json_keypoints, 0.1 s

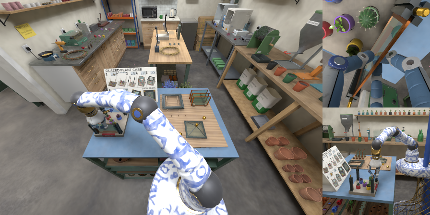R 380 515 1014, 6 0 -100, -100 0 -6, 5, tips 0 -12 146, 8 5 145, -7 5 145. Base. Head 0 49. Camera 18 152 1605, 66 0 -75, 0 -100 0
{"arm": {"points": [372.8, 514.7, 1134.0, 392.3, 515.3, 1015.0, 367.8, 515.2, 1013.5], "thumb": [0.0, -12.1, 146.2], "index": [7.7, 5.5, 145.0], "middle": [-7.5, 5.4, 144.6]}, "base": [0.0, 0.0, 0.000], "head": [0.000, 0.849]}

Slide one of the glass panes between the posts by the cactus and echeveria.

{"arm": {"points": [372.8, 513.8, 1154.7, 401.9, 514.5, 1036.2, 358.4, 514.5, 1033.5], "thumb": [0.0, -21.1, 146.2], "index": [17.0, 9.9, 146.2], "middle": [-16.6, 9.9, 146.6]}, "base": [0.1, 0.2, 0.000], "head": [-0.002, 0.849]}
